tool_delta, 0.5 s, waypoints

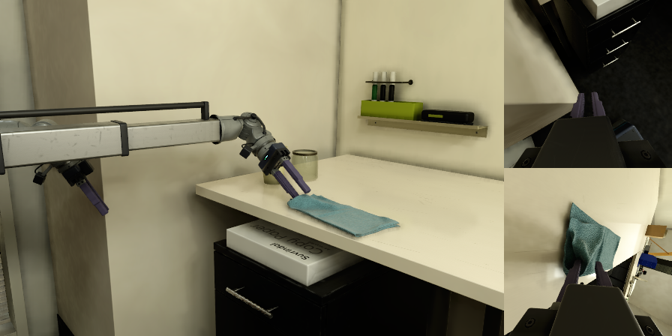R 121 294 1026, 55 63 -54, 45 -78 -45, 28. L -391 349 1077, 49 86 13, 25 0 -97, 13. Camera 1068, 0 22 98, 100 0 0

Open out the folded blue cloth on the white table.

R500500500498500500493 L500501501
